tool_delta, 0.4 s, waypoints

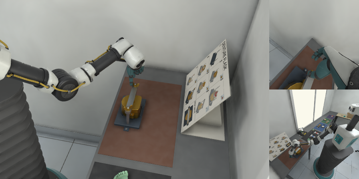R 18 882 1073, 0 100 -1, 7 1 100, 46, tips 14 13 125, 24 75 126, 7 74 125, -10 40 66, -22 39 60. Base. Camera 999, 2 66 75, 100 -4 0

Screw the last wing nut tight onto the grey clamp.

R474514499499500489491t503509499i500500500m500500500r500500500l500500500 B500500500
